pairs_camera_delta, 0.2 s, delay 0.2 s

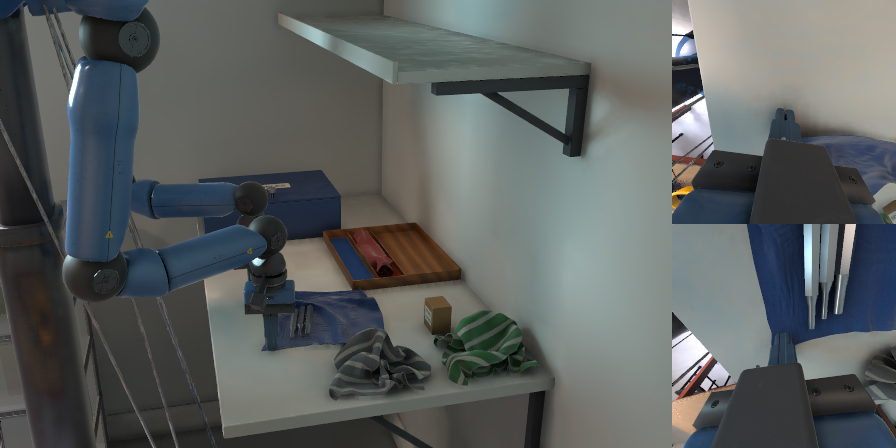R -125 230 1373, 1 94 35, 100 -3 4, 0. L -179 156 1567, 1 94 35, 97 -9 21, 2. Base. Camera 709, -1 -94 -35

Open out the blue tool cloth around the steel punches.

R: position x=-2 y=+7 z=-11 rotation rx=-0.1 ry=-4.5 rz=-1.4 | L: position x=-5 y=+5 z=-11 rotation rx=-0.1 ry=+0.1 rz=+0.1 grip=-1 | base forward=+0 left=+0 turn_left=+0.0
